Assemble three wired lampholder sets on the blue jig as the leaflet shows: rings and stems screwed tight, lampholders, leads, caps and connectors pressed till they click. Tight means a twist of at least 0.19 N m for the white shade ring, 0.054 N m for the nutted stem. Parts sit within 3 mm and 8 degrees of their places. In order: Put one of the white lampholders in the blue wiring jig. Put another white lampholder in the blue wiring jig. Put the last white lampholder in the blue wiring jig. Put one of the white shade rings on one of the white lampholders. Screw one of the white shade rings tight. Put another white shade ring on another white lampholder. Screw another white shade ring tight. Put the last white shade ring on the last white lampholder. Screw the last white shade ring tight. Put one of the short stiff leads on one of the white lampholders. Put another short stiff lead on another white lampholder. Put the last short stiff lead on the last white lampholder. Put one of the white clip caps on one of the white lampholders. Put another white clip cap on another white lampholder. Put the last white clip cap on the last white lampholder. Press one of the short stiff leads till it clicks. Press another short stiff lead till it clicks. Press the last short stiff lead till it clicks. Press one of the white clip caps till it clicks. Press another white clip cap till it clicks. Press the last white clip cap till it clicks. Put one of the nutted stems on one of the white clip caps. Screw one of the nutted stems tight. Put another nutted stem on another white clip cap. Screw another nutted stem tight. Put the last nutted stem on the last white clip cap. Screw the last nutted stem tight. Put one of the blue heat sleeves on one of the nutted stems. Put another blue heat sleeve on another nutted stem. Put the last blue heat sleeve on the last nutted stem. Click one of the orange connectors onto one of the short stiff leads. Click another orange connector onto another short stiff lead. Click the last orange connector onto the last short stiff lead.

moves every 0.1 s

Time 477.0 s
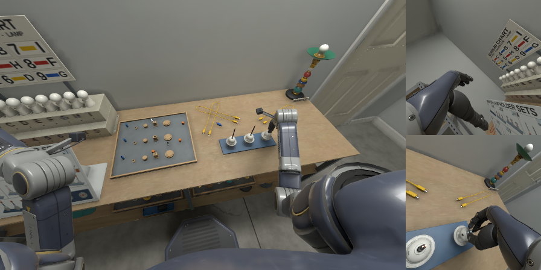C554 R592651371501600499550500586006t515538623i523560625m506559624r490540565l479539559e573625275 L371578297424562518554576465096t515512623i521394624m504394625r487393622l472396602e415623225 E489554

R501500499501486500500t500495501i500500501m500502501
R501500499500475500500t499493502
R500501499500465501500
R501501499500460501500t500499500
R501501499500460500500
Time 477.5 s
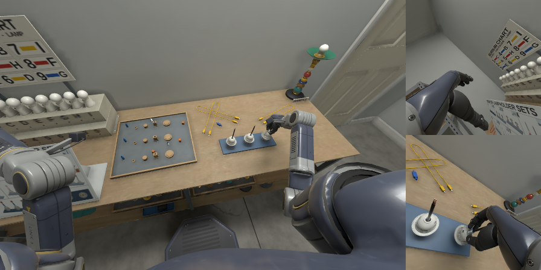C554 R592651371501600500495500600014t515532625i523561626m506561625r490540566l478539559e579623273 L371578297424562518554576465096t515512623i521394624m504394625r487393622l472396602e415623225 E489554

R501501499500460500500
R500500499501464500500
R501499499501478501500
R500499499
hold
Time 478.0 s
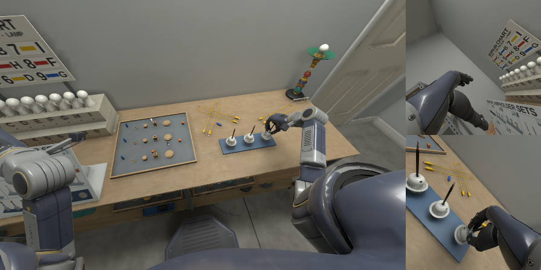C554 R592652371500600500455500589014t515532624i523561626m506561625r490540566l478539559e586618277 L371578297424562518554577465096t515512623i521394624m504394625r487393622l472396602e415623225 E489554

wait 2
Ri500498499m500499500
Rt500504500i500494499m500495500
Ri500494500
Rt500504500m500495500
Rt500504500i500501500m500495500
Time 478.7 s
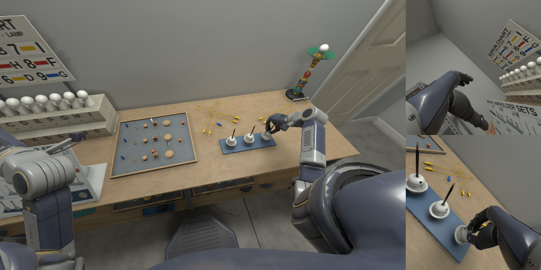C554 R592652371500600500455500589006t515536624i524556626m507557626r490540566l478539559e586618277 L371578297424562518554577465096t515512623i521394624m504394625r487393622l472396602e415623225 E489554

Rt500504500m499500500
Rt500502499i500497499m500498499
Rt500506498i500494499m500496498r500500499l501500499
Rm500495498r500500497l501500497
Rt500507498i499496499m499494497
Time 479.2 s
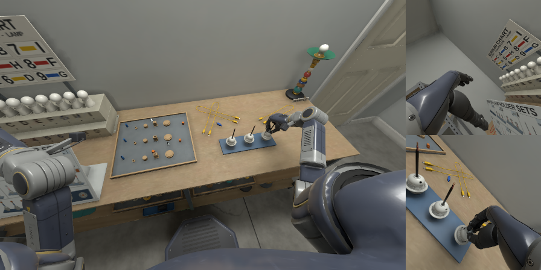C554 R592651371500600501455500589003t515537624i524554625m507557626r490540565l479539558e586618277 L371578297424562518554577465096t515512623i521394624m504394625r487393622l472396602e415623225 E489554

Rt500508497i499496499m499493497r500500497
R500501499t501509497r500500497l500500498
R501503499l501500498
R501505499r500500497l501501498
R501508498r500500497l500501498
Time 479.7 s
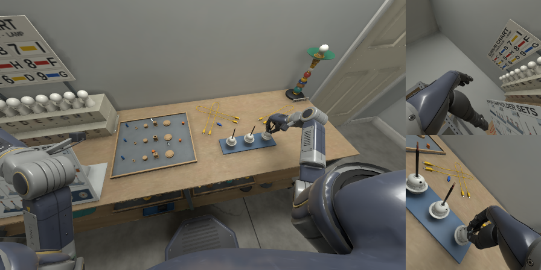C553 R592652372500600501455499589002t515538624i524553625m506556625r490540560l479540554e586618278 L371578297424562518554577465096t515512623i521394624m504394625r487393622l472396602e415623226 E489554

R500509498499509500500e496505494
R500509498499523500500t500509497r500501498l500500498e489511488
R500509498499532500500t500508498m500495498r500501498l500501498
R500509498499535500500
R501509498498535500500t503508498r499502499
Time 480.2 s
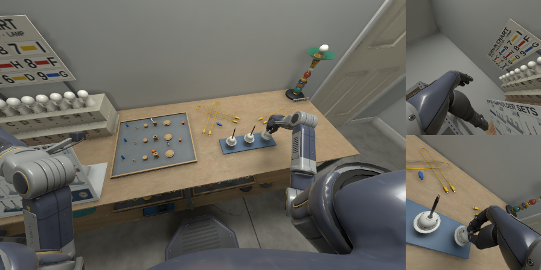C553 R592652372501600502502498600001t512537624i524551625m506556625r490541557l478541552e580623273 L371578298424562518554576465096t515512623i521394624m504394625r487393622l472396602e415623226 E489554

R501509498498535500500i499500500
R501508499499535500500
R501508498499535501500
R501508498499527501500t507507498i500501500
R502508498499513500500t508508498
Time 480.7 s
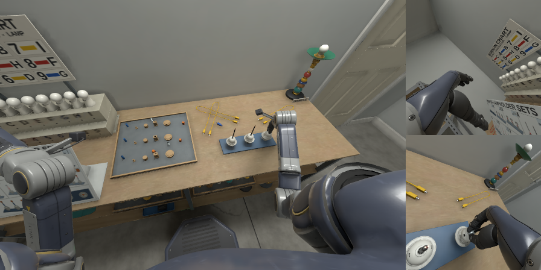C553 R592652372501600501554498584001t510538623i523550624m506557625r490543557l478541552e573625274 L371578298424562518554576465096t515512623i521394624m504394625r487393622l472396602e415623226 E489554

Rt510509497m500493497
hold
Ri500501501
R502506498t504504499m499496499
R502504498t496500500i499500500m499500500
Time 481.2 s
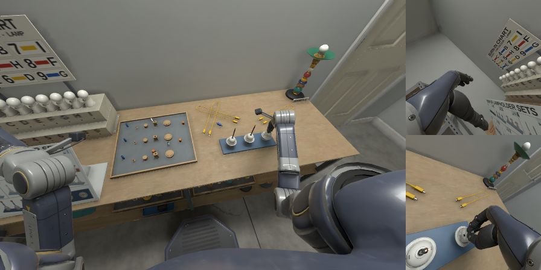C553 R592652372501600501554498584000t516538623i523550624m506558625r490543557l478541552e573625275 L371578298424562518554576465096t515512623i521394624m504394625r487393622l472396602e415623226 E489554

R502502498t494498500i500502500m500502500
R502501498t495497500i500504500m500503500
R503499498t497496500i501505500m501504500
R503495498t499492500i501511501m500506500r500500502l500499502
Rt502493500i501514501
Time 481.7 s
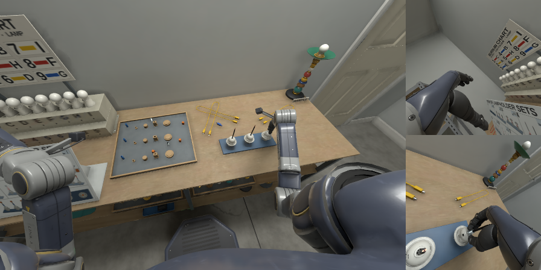C554 R592651371501600500555499584014t511532624i524558624m507564625r490542558l478541553e573625275 L371578297424562518554576465096t515512623i521394624m504394625r487393622l472396602e415623225 E489554

R500497499t504496501i500512501m500502500r500498506l501498505
Ri500504501r500499504l500499504
Rr500501504
Ri500498500r500500502l500500502
Rt501500500r500500502
Rt501503500i500496500m500496500r500498503l501500502
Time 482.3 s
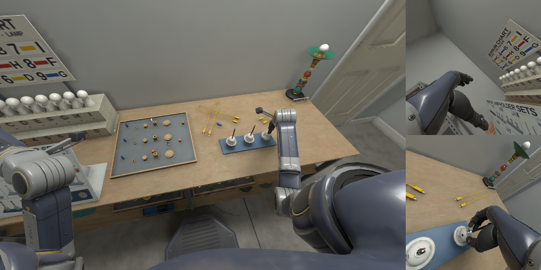C554 R592650371501600500555499584020t514529625i524564625m507565625r490541564l478539558e573625275 L371578297424562518554576465096t515512623i521394624m504394625r487393622l472396602e415623225 E489554

R501500499500498500500t501508498i499497499m499497499r500499502
R501500499500491500500t500503500i500497500m500497500
R500500499499473500500t501508498i499496499m500496499e510498494
R500500499500456500500t501514495i499493498m500493497r500500497l500500497
R502499499500449500500t500502500i500499500m500499500r501500500l501500500
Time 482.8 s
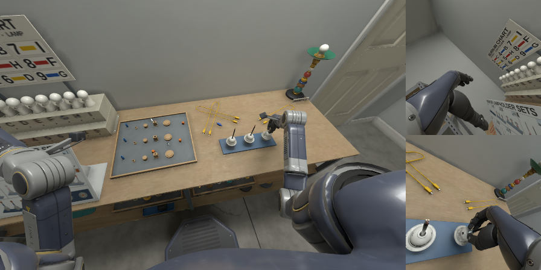C554 R592651371501600499520501598004t516539623i523558624m506558624r490540565l479539559e577624273 L371578297424562518554576465096t515512623i521394624m504394625r487393622l472396602e415623225 E489554

R502499499500448501500t499494502i501503501m500503501r500500501l500500501
R502499500501448501500t498492503m500504502
R501499500501448501500t499494501m500502501l500500501
R500499499500447501500t500498500
R500499499500447501500
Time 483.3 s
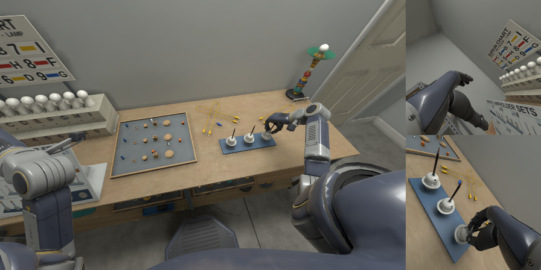C554 R592651371501600500430501571014t515532625i524561625m506561625r490540566l479539559e591613283 L371578297424562518554577465096t515512623i521394624m504394625r487393622l472396602e415623225 E489554

R500498500501450501500t500501500
R500498500501454500500
R499498499501470500500
R499498499
hold
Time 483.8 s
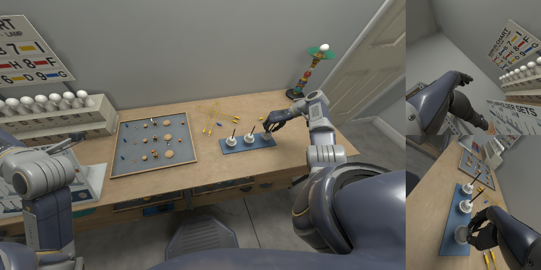C554 R592651371500600501401500514013t515533625i524561625m506561625r490540566l479539560e595597299 L371578297424562518554576465096t515512623i521394624m504394625r487393622l472396602e415623225 E489554

hold
hold
hold
Rt500506500i500496500m500495500
R500499499500501500500
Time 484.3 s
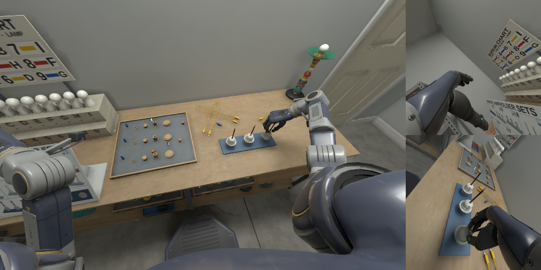C554 R592651371500600501401500515012t515534625i524560625m506560626r490540566l479539560e594597299 L371578297424562518554576465096t515512623i521394624m504394625r487393622l472396602e415623225 E489554

R500499499500502500500t500506500i500495500m500494500
R500500499500504500500t500506500i500495500
R500500499500508500500t500501499i500495500m500499499
R500500498500515500500i500495500e503512485
R500500498500530499500t501507498i499499499m500495498
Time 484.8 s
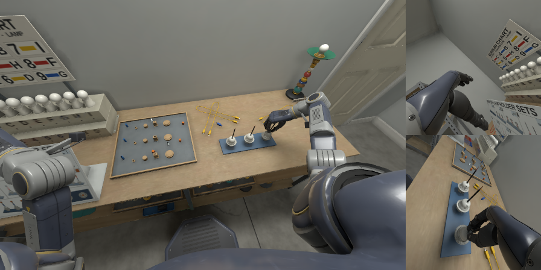C554 R593651371500600500404500528004t515537625i524554626m507558626r490540566l479539560e595601295 L371578297424562518554577465096t515512623i521394624m504394625r487393622l472396602e415623225 E489554

R500500498500545499500t501512497i499498498m499493497r500500498l500500498
R499500498500554500500t502514497i498497498m499492497r500500497l501500497
R499500499500556501500t502513496m499491496
R499499500500556500500t504513496m500490496r500500497l501501497
R500499501500555499500r500500497
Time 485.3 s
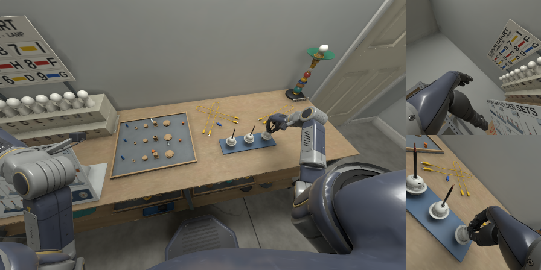C553 R592651371500600499468501595000t512541624i523552624m506560627r490540563l479539556e585620276 L371578297424562518554576465096t515512623i521394624m504394625r487393622l472396602e415623226 E489554

R500500501500554499500t505510497i500499500m499489496l500500498
R501500500501553500500t505509497i500502501m499490496r500500497l500500498
R501500499500553500500t503510497i500500499m499489495l500500498e470509509
R500501499499554500500t503511496i500499499m499488494r500501497l500501498
R500501500499555499500l500501498
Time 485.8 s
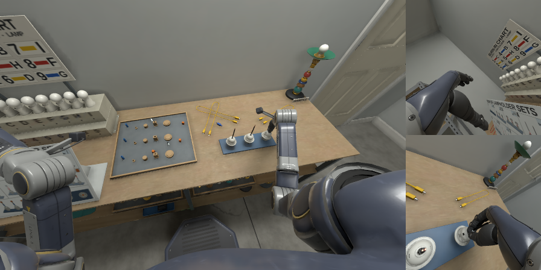C553 R592651371500600500563500578000t513542624i523549623m507560627r490540559l479540553e570625277 L371578297424562518554576465096t515512623i521394624m504394625r487393622l472396602e415623226 E489554

R501501500499556499500t504509497i500501501m499489495r500501498
R502501499500557500500t504510497r500501498l500501499
R502500499500558500500t506510497m499488495l500501499
R501499499500545500500m499487494r500501499
R501500499499522500500r499502499
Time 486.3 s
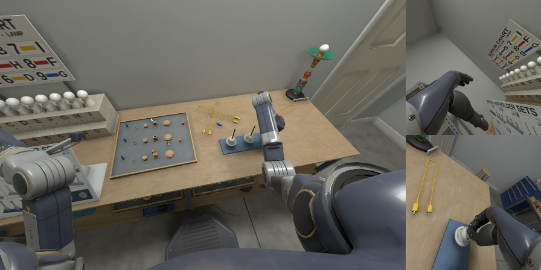C554 R592651371501600500600499490000t512543624i522548623m506560627r490542556l478542551e565616297 L371578297424562518554576465096t515512623i521394624m504394625r487393622l472396602e415623225 E489554

Rt506508498i501503501m499489495
Rt507509497i500503501m499488495
Rt507510497m499487494
R501500499500498501500t503505498i500501500m500493497
R501500499500496501500t499500500i501500500m501500500
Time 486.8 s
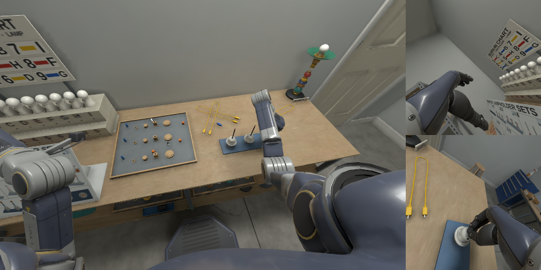C554 R592651371500600499599499486000t514542624i522548623m506559627r489543556l478542551e565615298 L371578297424562518554576465096t515512623i521394624m504394625r487393622l472396602e415623225 E489554

R501500499501483501500t498498500i500502500m500502500
R501501499501462501500t499497500i500504501m500503500e510518467
R501501498501448500500t499496500i501505501m500504500
R500501498500443500500t500492499i501510501m500505499r500499502l500499501
R500501498500444500500t502492500i501513502m500501499r500499503l501497503
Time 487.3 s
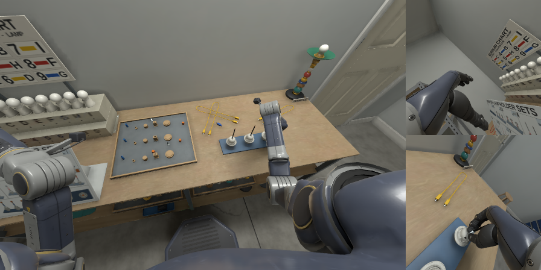C553 R592651371500600499585501553005t512537624i523551623m506564627r490543556l478542551e569624282 L371578297424562518554577465096t515512623i521394624m504394625r487393622l472396602e415623225 E489554

R500501499501446500500t502495500i501514503m500498499r500498507l500499504
R501500500501447500500m500497499r500499504l501499503e515503480
R501499500501447500500t501500500i500501501l500501504
R501499499501447501500i500497500r500500502l501499504
R501499499501445501500l501499504
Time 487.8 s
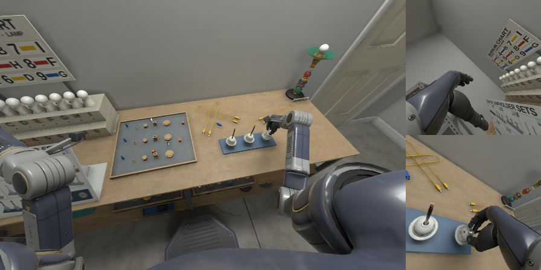C554 R592652371501600499502501600015t514532624i524563626m506562626r490541562l478540557e576624274 L371578297424562518554576465096t515512623i521394624m504394625r487393622l472396602e415623225 E489554

R501498499502449501500r500500502
R501497500502469501500r500500502
hold
hold
Rr500499501
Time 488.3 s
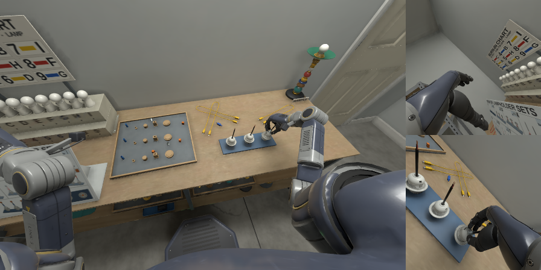C554 R592651371500600500456500590014t514532624i524561625m506562626r490541565l479539559e584619278 L371578297424562518554577465096t515512623i521394624m504394625r487393622l472396602e415623225 E489554

R500499499500500500500
R500500499t501504500i500495500m500495500
hold
Rt500504500i500495500m500494500
Rt500499500i500495500m500494500
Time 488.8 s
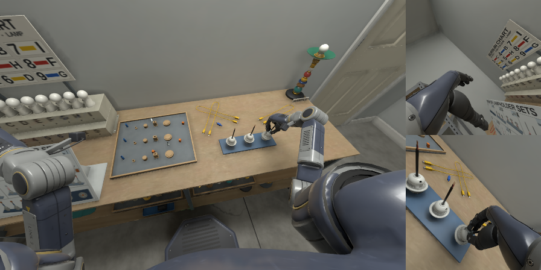C554 R592651371500600500455500590007t515535624i524556626m506557626r490540566l479539559e584619278 L371578297424562518554577465096t515512623i521394624m504394625r487393622l472396602e415623225 E489554

Ri500495500m500494499
Rt500501500i500497500m500498499
Rt500506499i499499499m500497498
Rt501509497i499498498m500496497r500500497l500500498
Rt501508498m500496498
Ri499496499m500495498r500500497l501500497
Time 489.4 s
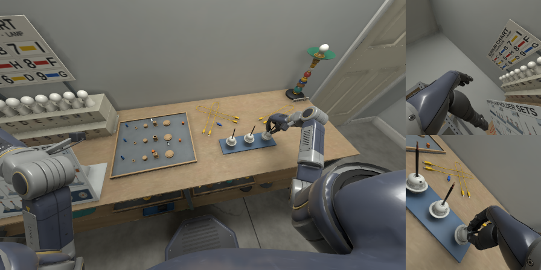C554 R592651371500600500456500590004t515536624i524553625m506556626r490540564l479539558e584619278 L371578297424562518554577465096t515512623i521394624m504394625r487393622l472396602e415623225 E489554

Rr500500497
R500502499t500507498l501501497
R500504499t500508498r500500497
R500506499t500509497i499496498r500501497l500500498
R500508499500503500500t500510497m499494498l500500498
R500509498499515500500t500511497m499495498r500501498l500501498
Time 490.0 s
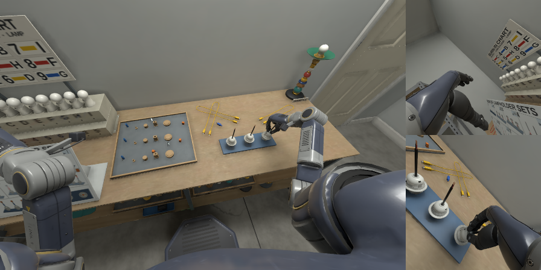C553 R593652372500600501457499590003t515535624i523552625m506555625r490541559l479540554e584620279 L371578297424562518554577465096t515512623i521394624m504394625r487393622l472396602e415623226 E489554

R500509498499528500500t500510497i500498499r500501498
R500509498499534500500t501508498i500499500m500497499e482512486
R500509498499535501500
R500509498499535501500t504508498i500501500r500501501l500500501
R500509498498536501500
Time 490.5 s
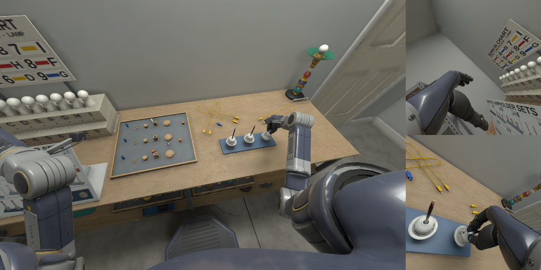C553 R593652372501600502514498599003t512536624i523551624m506556625r490542557l479541552e575625274 L371578298424562518554576465096t515512623i521394624m504394625r487393622l472396602e415623226 E489554

R499509498498536501500
R499508498499532500500
R499508498499519500500
Rt505507499i500500501m499493498r500499501
hold
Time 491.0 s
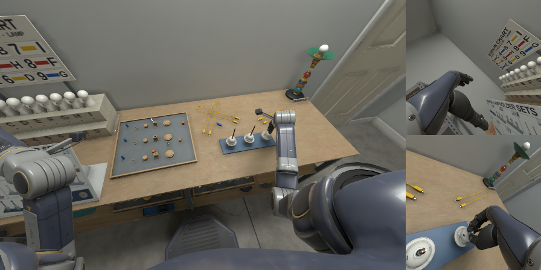C553 R593652372501600501554498584002t510537624i523550624m507557626r490542558l478541553e571626275 L371578298424562518554576465096t515512623i521394624m504394625r487393622l472396602e415623226 E489554

hold
R500506498498501501500t506506498m500494497
R500504497t505502499i500504500m500497498r500500502l500500502
R500503498t505496500i501510501m500503499l500500503
R500501498t504493501i501512501m500506499r500497504l500500504
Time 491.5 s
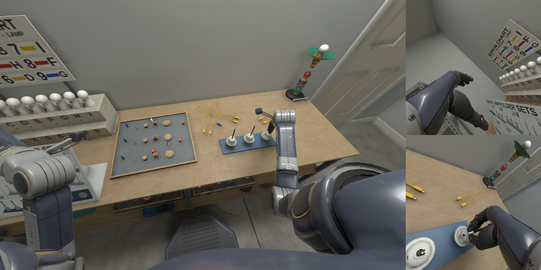C553 R592652372501600500555500584004t512536623i523552624m506558626r490541561l478541555e571626275 L371578297424562518554576465096t515512623i521394624m504394625r487393622l472396602e415623226 E489554

R500498498t504492501i501514502m500507499r500498504
R501495499i500510501
R501495499t500498500i500503500m500502500l500500501
R500497499r500501502l501498502
hold
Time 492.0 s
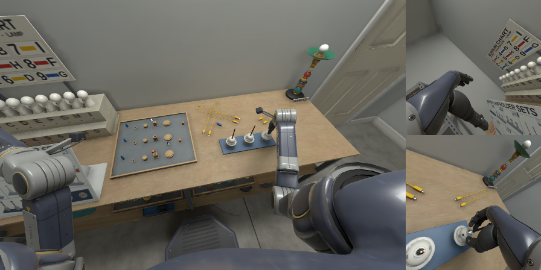C554 R592651371500600500555500583021t515529624i524565625m506565625r490539565l478540558e571626275 L371578297424562518554577465096t515512623i521394624m504394625r487393622l472396602e415623225 E489554

Ri500499500l500499501
Rt500504500i500496500m500496500
Rt500505500i500495500m500495500
Ri500495500m500495500
Rt500504500i500495500m500495500l501500500
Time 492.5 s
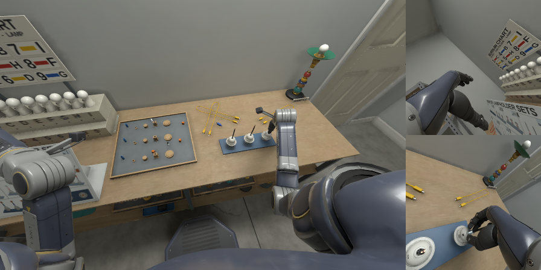C554 R592651371500600500555500583011t515534624i524560625m506560625r490540566l478539559e571625275 L371578297424562518554577465096t515512623i521394624m504394625r487393622l472396602e415623225 E489554

Rt500504500i500495500m500495500
Rt500504500i500495500m500495500
Rt500504500i500495500m500499500
Rt500504500i500495500m500501500
Rt500502499i499499499m500497499
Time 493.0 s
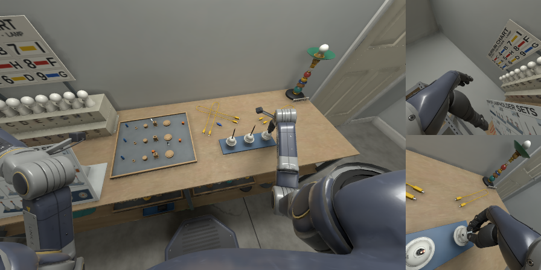C554 R592651371500600500555500583002t515538625i524553626m507558626r490540566l479539559e571625275 L371578297424562518554576465096t515512623i521394624m504394625r487393622l472396602e415623225 E489554

Rt500505498i499499499m499495498r500500498l500500498
Rm499494498r500500497
Rt501506498i499498499l500500497
Rt501506498r500500497
Rt501507498i500498499m500495498r500500497l501501498
Rt500507498r500500497l501501498
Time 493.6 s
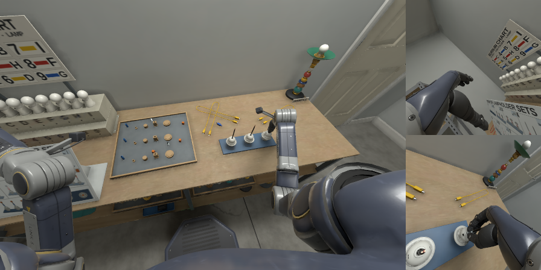C554 R592651371500600500555500583000t515539624i523552624m506556626r491540561l479540555e571626275 L371578297424562518554576465096t515512623i521394624m504394625r487393622l472396602e415623225 E489554

Rr500500497l501501498
Rm500494498r500500497l500500498
Rt500508497m500494497l500500498
Rr499501498l500500498
Rl500501498
hold
Rr500501499l500501499
hold
hold
R500498499r500501499
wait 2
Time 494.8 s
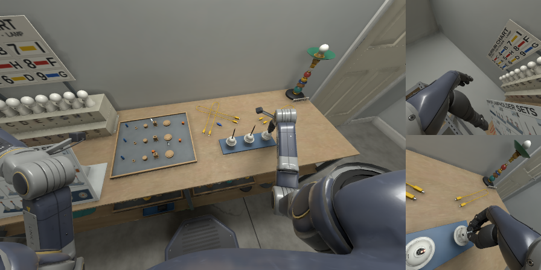C554 R592651371500600499555500583000t515539624i524552624m506556625r490542556l478541551e571625275 L371578297424562518554576465096t515512623i521394624m504394625r487393622l472396602e415623225 E489554

R499499499
R498499499
R496498499
R496498499t499506498i499500500r500501500
hold
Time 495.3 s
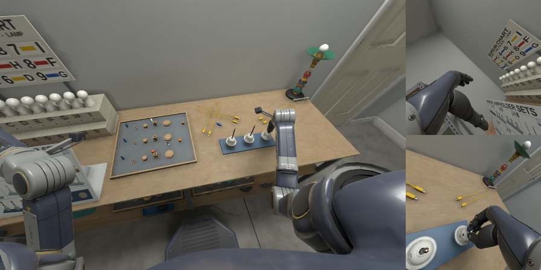C554 R591651371500600499555500583000t515539624i523552624m506556626r490542556l478541551e570626275 L371578297424562518554577465096t515512623i521394624m504394625r487393622l472396602e415623225 E489554

hold
Ri500499500
R499499499
Rt500508498i500498500m500493497
Rt500509497i500498499m499492496
Rt500510496
R499499500
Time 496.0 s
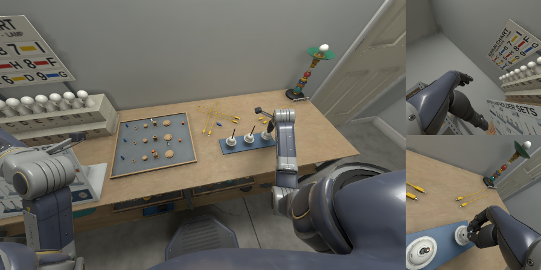C554 R591651371500600500555500583000t515539624i523552624m506556625r490543556l478541551e570626275 L371578297424562518554577465096t515512623i521394624m504394625r487393622l472396602e415623225 E489554

R498499500t499506498i500501500m500494497
Rt499507498m500493497
Rt499508498i500500501
Rt500510497i500498500m500492497
hold
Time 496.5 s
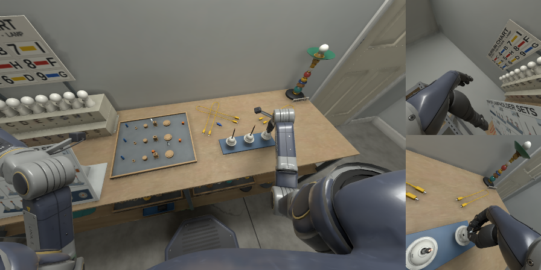C554 R590651371500600500555500583000t514539624i524552625m506556626r490543556l478541551e570626275 L371578297424562518554577465096t515512623i521394624m504394625r487393622l472396602e415623225 E489554

Rm500492496
hold
Rt500507498i499500500m500494497
Rt500502499i499500500m500498499
R499498500t500499500i500501500m500501500
Rt500498500i501502500m500502500
R500499499t500497500i501504500m500503500
Rt500496500i500505500m500504500
Rt500492500i500511500m500509499r500499502l500500503
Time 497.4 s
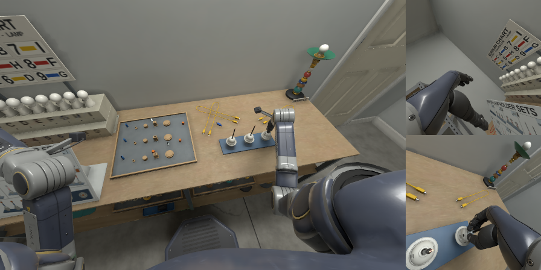C554 R590650371500600500555500584007t514535624i524555625m506560626r490543556l478541551e571626276 L371578297424562518554576465096t515512623i521394624m504394625r487393622l472396602e415623225 E489554

Rm500507499r500498506l500499503
Rm500504500r500499504l501498506
hold
Rt501499500r500500502l500500503
R500499499i500501501l500500502
